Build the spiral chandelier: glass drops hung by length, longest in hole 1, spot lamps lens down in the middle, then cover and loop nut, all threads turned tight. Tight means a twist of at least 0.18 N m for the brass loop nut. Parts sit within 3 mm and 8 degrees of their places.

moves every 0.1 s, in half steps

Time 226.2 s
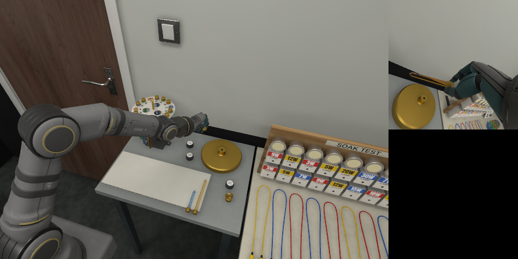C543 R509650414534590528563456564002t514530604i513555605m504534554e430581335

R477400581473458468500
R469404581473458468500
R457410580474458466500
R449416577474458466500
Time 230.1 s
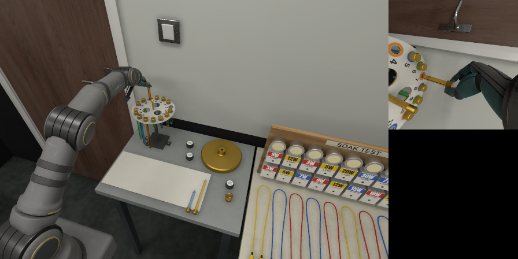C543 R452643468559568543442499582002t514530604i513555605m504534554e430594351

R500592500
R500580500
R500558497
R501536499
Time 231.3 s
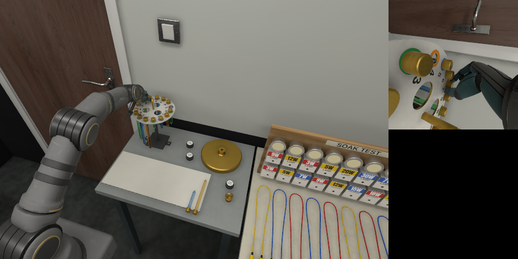C543 R451658468559568543442499582003t514529604i513556605m504534554e430598354

Rt500498500i500501500
Rt500498500i500502500
hold
Rt500498500
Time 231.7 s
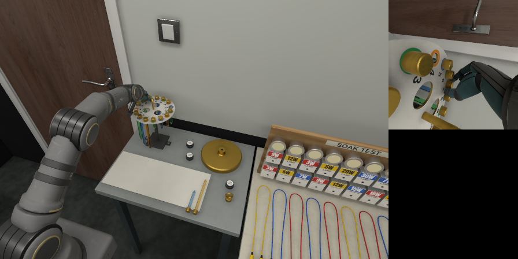C543 R451658468559568543442499582006t513528604i513558605m504534554e430598354

Ri500499500
Ri500498500
Ri500497500
hold
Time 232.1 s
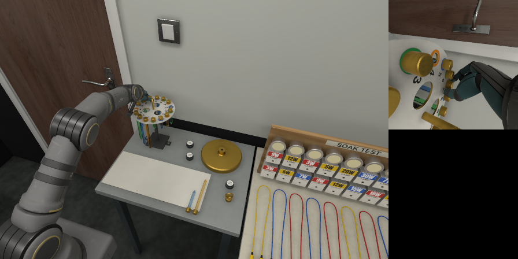C543 R451658468559568543442499582006t513527604i513557606m504534554e430598354

hold
hold
R499498501i500498499
R498494504t501500500
R498484504i501498499
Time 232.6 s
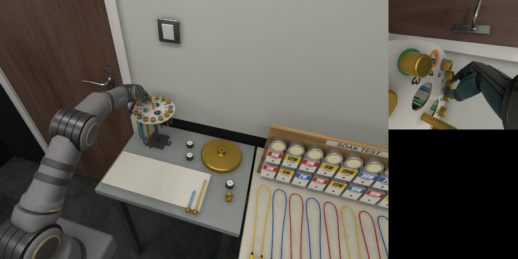C543 R451658468559568543442499582006t513526604i513555605m504534554e429598355

R501468501
R509446495503504503500i500500501
R522430488505510509500
R538428476511518515500t499497500i499501500m500501504
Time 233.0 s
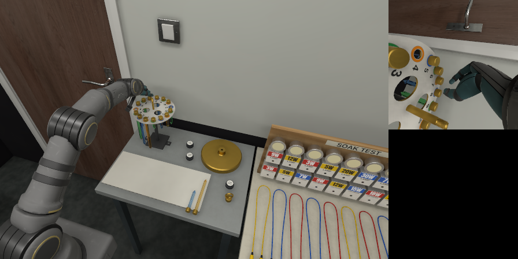C543 R452650468559569542444497583005t514526604i513555606m504534554e430596353

R554434464513526520500m501500505
R573452446517534528500t499497501i500501500m501501504
R586472431520542536500i500501500m500502505
R592498417521546540500m500502504
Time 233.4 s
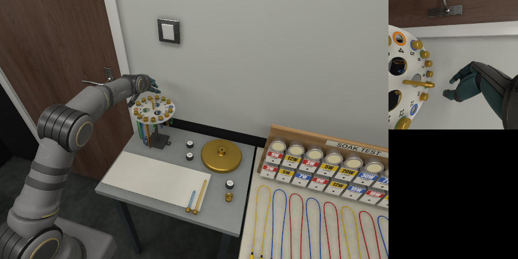C543 R464641459555574538463481591010t513523605i513556605m505535559e431588345

R587516409522548542500t500499500
R579534405521550540500
R572544401520550542500m500501501
R563552401518550540500
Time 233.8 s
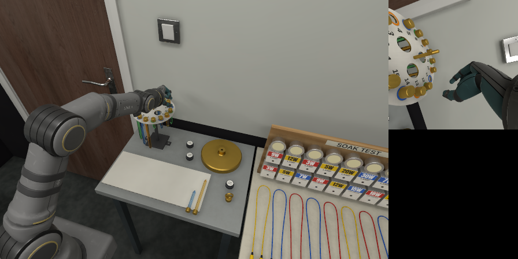C543 R478646442546582534499463593011t513522605i513557605m505536562e431583337

R558556398520550539500
R549560397520552536500
R545560396520552536500
R538562394518554535500
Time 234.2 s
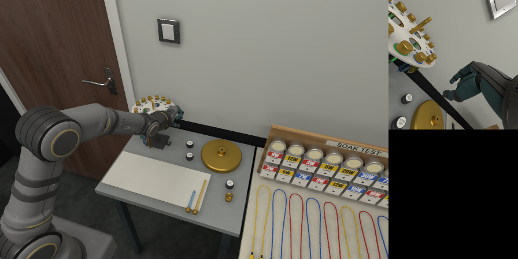C543 R487657424535588532537456582012t513522605i513556605m505537562e432580332

R534562392519554532500
R527562391517556530500
R520562389517558528500
R514560389516558526500
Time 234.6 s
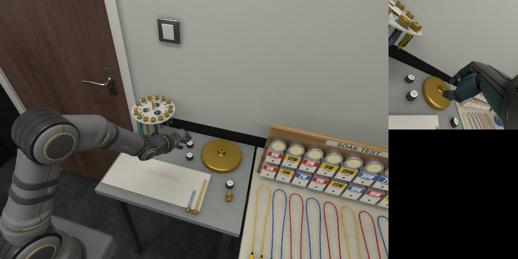C543 R492668404529591532570458558012t513522605i513556605m505537562e432579329

R510560387517560525500
R506560386516560523500
R502560384515562519500e512504495
R496558384513562518500
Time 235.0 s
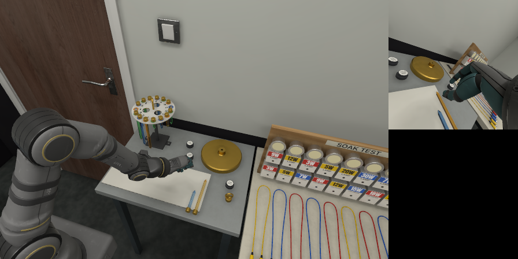C543 R493679384527591531591465523012t513522605i513556605m505537562e433579329

R492556385514562515500
R489558388512562513500
R489560393511560509500
R490556419507548505500
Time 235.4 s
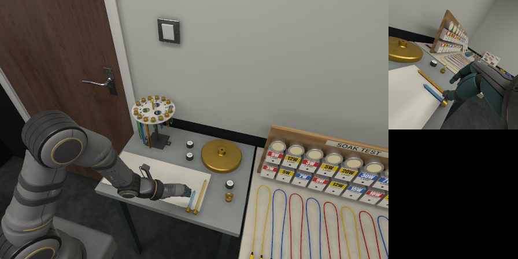C543 R492688365530591529595472489012t513522605i513556605m505537562e436581330

R494546449504534502500
R498532477
R499518493
R501508499500502500500
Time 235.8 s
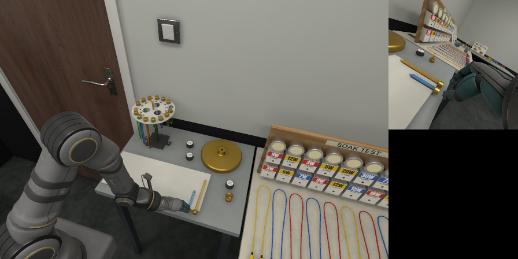C543 R491695356534591525592474470012t513522605i513556605m505537562e440585334

hold
hold
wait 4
R500500503
hold
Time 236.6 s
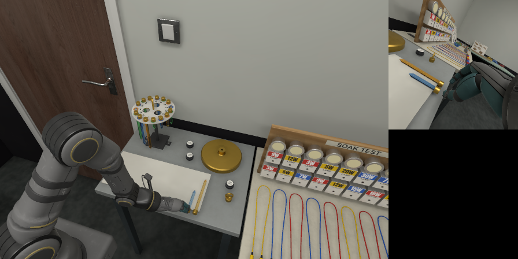C543 R491696356534591525592474469012t513522605i513556605m505537562e440586334

hold
hold
R508510503514494495500
R515522505530488491500
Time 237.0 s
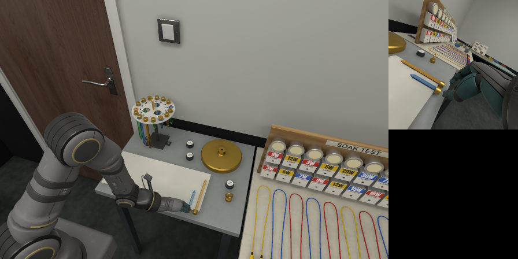C543 R491696357535590527592474470012t513522605i513556605m505537562e441586334

R518534508543484488500
R518540511547482486500
R511542512537486490500
R507540510524490494500
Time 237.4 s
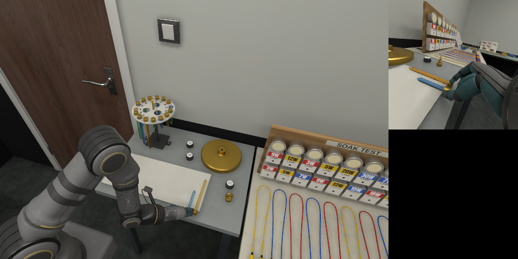C543 R494704359537576553593474472012t513522605i513556605m505537562e452597337

R500530508
R498520507
R498510504
hold
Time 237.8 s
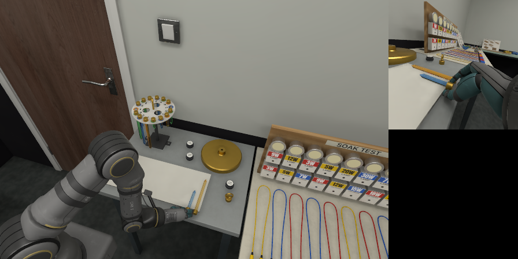C543 R494707360537574556593474472011t514523605i513557605m505537562e455603339

Rt499499500
Ri499499500
Rt498498500
Rt498502500i499500500
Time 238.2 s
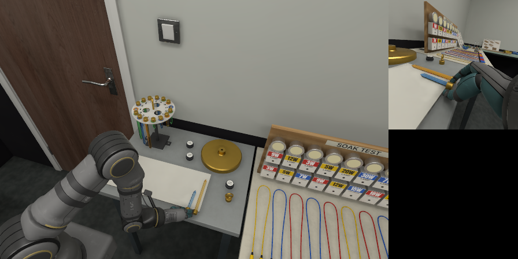C543 R494707360537574556593474473011t514523604i512557605m505537562e455603339

Rt498504500i500501500
Rt499504500
Rt499504500
Rt499504500
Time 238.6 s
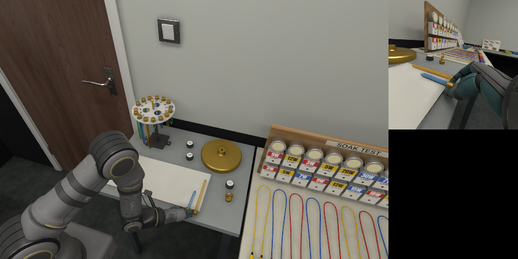C543 R494707361537574556593474473007t514528604i513558605m505537562e455603339

Rt499504500
Rt499504500
Rt500503499i501495499
Rt500512495i502485496m500500498
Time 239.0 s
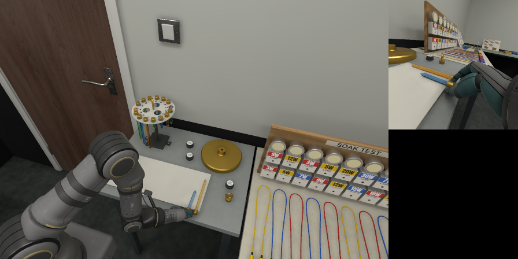C543 R494707360537574556593474473004t513530604i513557605m505537562e455603339

Rt502521490i504476491m500500497
Rt502517493i503482494
Rt501511496i501487496m500500497
hold
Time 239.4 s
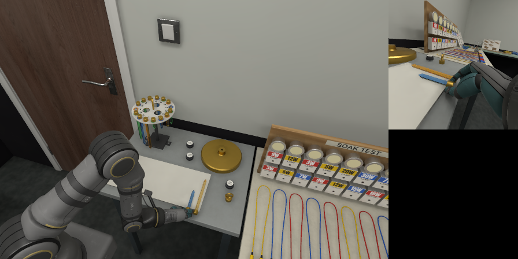C543 R494707360537574556593474473003t513531604i513556605m505537558e455603339

Rm500500497
hold
hold
Ri502488497m499497497
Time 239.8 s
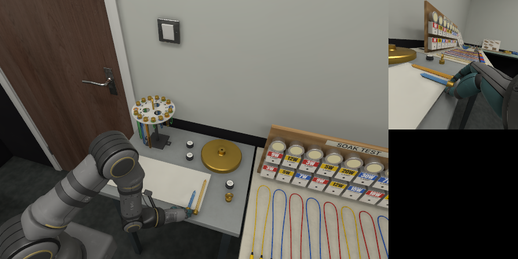C543 R494707360537574556593474473003t513531604i512556605m505537556e455603339

hold
hold
hold
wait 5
R500494500
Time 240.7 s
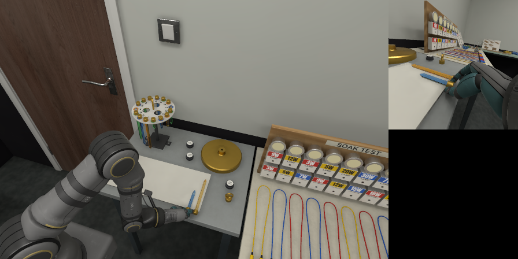C543 R494707360537574556593474473001t513531604i513556605m504534554e455603339

R500486500
R500474500
R501464501499498499500
R502452509495490494500
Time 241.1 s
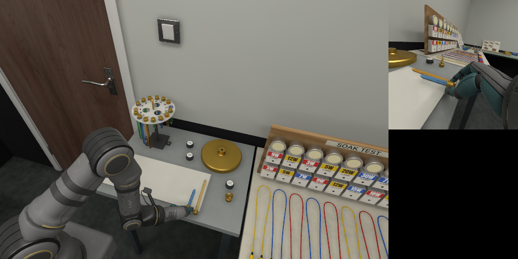C543 R494703360537574556593474473001t513531604i513556605m504534554e453599337

R506444516490480490500
R510434529486472485500
R514430542487466482500
R516420559487462477500
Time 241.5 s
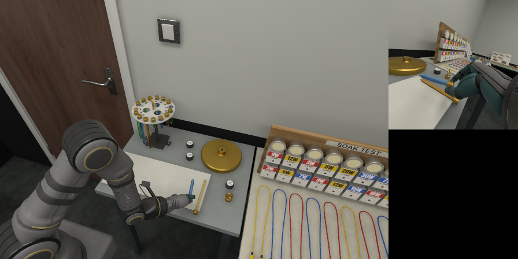C543 R496691366534575556593464492001t513531604i513556605m504534554e447590334

R516410570487458471500
R515406578486456467500
R511406583487454466500
R508408582487454466500
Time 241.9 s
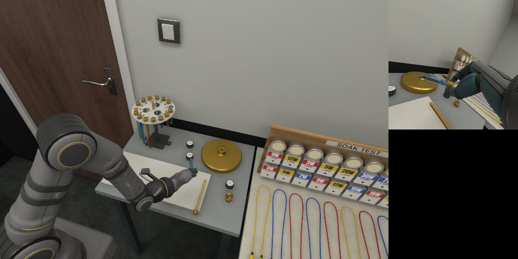C543 R498674380533574559582447520001t513531604i513556605m504534554e439583330

R504410584489454464500
R500414582489456461500
R495416583489456461500
R491420582490456460500
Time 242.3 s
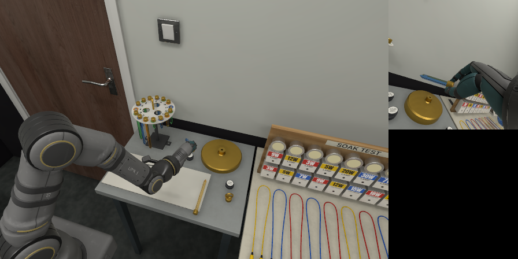C543 R498659395533571563559433545001t513531604i513556605m504534554e435579327

R488422582490456460500
R484426580489456459500
R480428581488454457500
R476432580488454457500
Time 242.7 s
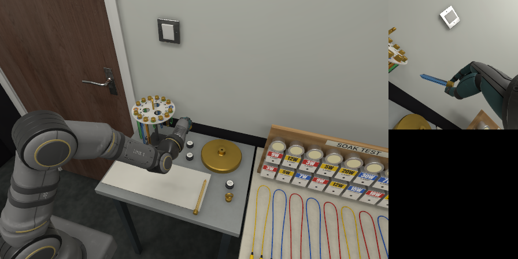C543 R495645410533567567524425562001t513531604i513556605m504534554e433578326

R473438580488456457500
R471442578489456456500
R470448579488456454500
R469452578486456456500
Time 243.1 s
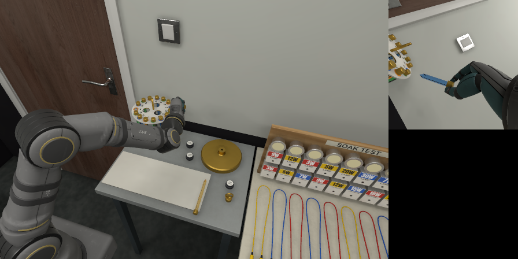C543 R489635424532563571486429569001t513531604i513556605m504534554e433579328

R467456577485456454500
R466462575485458454500
R465470574483458453500
R463478572483458453500
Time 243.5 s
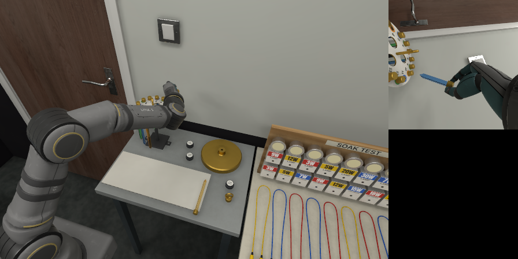C543 R483628438531561573449446567001t513531604i513556605m504534554e434582333

R465484571481456453500
R469494567481458453500
R472504561478458452500
R475516553478458452500
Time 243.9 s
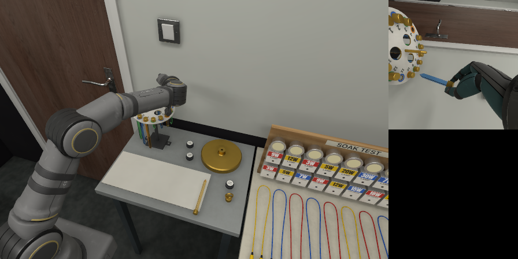C543 R477628450530561573420474554001t513531604i513556605m504534554e436589342

R479526542475460455500
R488530528480468464500
R494524514485478475500
R498516504492488486500
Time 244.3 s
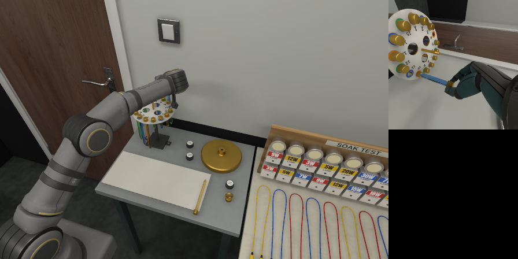C543 R475633454529564571408497540001t513531604i513556605m504534554e438599350

hold
R500502500497498497500
R500500500
hold
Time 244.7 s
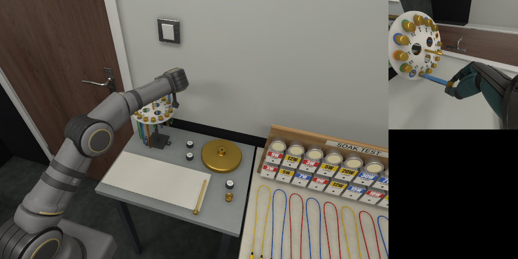C543 R475634454530564570408500539001t513531604i513556605m504534554e438600351

hold
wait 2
R506506500
R508514500
R508520500
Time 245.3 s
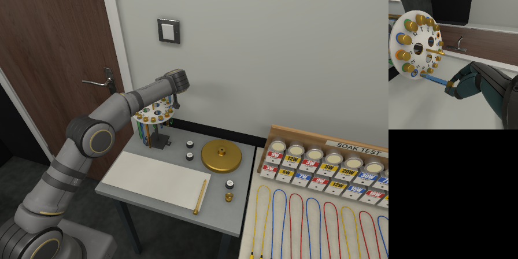C543 R476635455530564571408500539001t513531604i513556605m504534554e439601351

R504524499
R501532499
R501540499
R500556500
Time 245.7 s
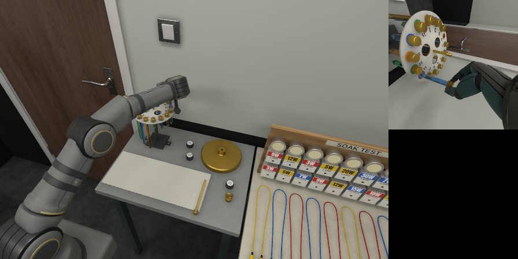C543 R476641454529564571408500539001t513531604i513556605m504534554e439602352

R500570500
R500578500
R501574499
R501558499
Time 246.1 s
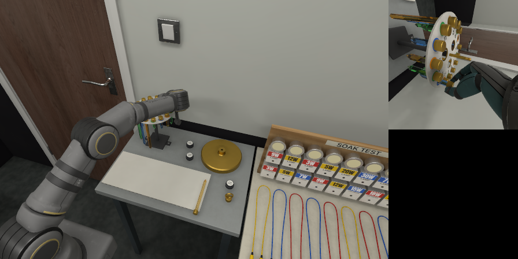C543 R476655454529564571408500539001t513531604i513556605m504534554e440604353

R500538497
R499520499
hold
R500502500
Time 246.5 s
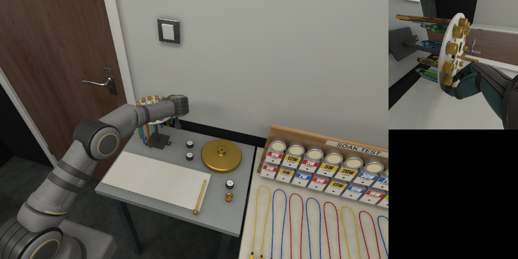C543 R476658454530564571408500539001t513531604i513556605m504534554e441606354

R500500500
hold
hold
Rt501506498i501494499
Rt501500500i500499500
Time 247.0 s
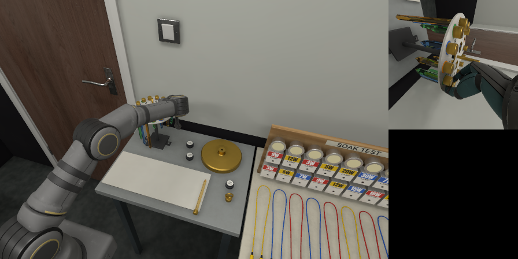C543 R476658454530564571408500539001t513531604i513556605m504534554e441606354

Rt500499500i500501500
Rt500498500i500501500
Rt500498500i500501500
hold
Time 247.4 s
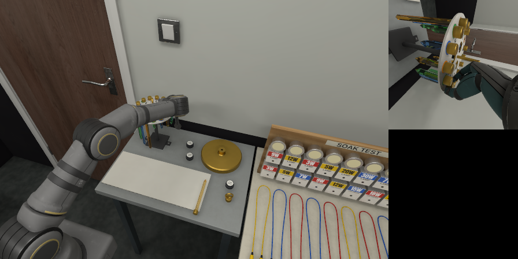C543 R476659454530564571408500539005t513529604i513558606m504534554e441606354

Ri500501500
hold
Rt500498500m500500501
Rt500495500i500499500m500501504
Rm501501504
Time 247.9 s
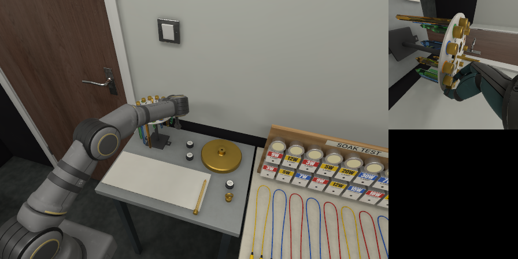C543 R476659454530564571408500539009t513525604i513559606m504534556e441606354

Ri500497500m501502506
Rt500498500m501500502
Rm500500502
Rm500501501
R499492501m500501501
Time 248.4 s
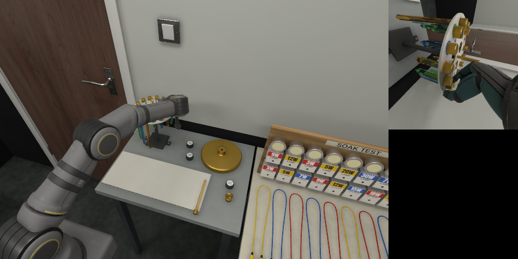C543 R476659454530564571408500539010t513523604i513557606m505535559e441606354

R496480501m500501501
R501470499503506506500
R515468489508514517500m500501502
R529474478512524530500
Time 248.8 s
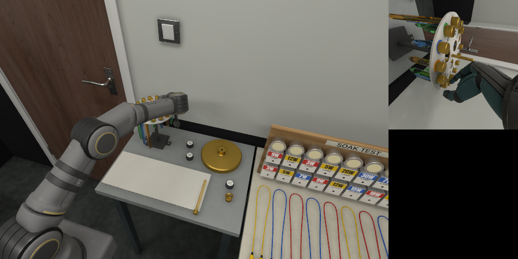C543 R476654454530564571409496542011t513523604i513556606m505536561e440604353

R538478470516530537500e523472466
R545486461517538542500
R551494452518544549500
R555506444518548554500
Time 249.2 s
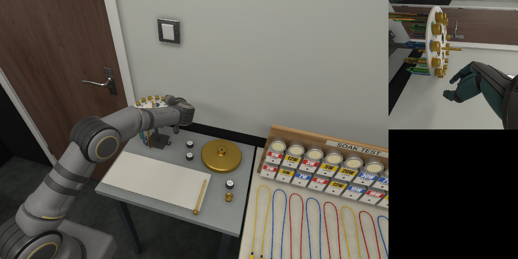C543 R484652448529565571425469558011t513523604i513556606m505537562e444598346

R555518438516552556500
R554528434515554554500
R549536430513554553500
R544542427513554553500
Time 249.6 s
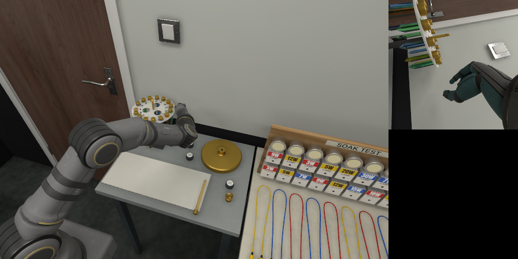C543 R493656436528568568462443573011t513523604i513556606m505537562e447594339

R540550422511554553500
R534552419509556551500
R532556413509556551500
R525558409509556548500
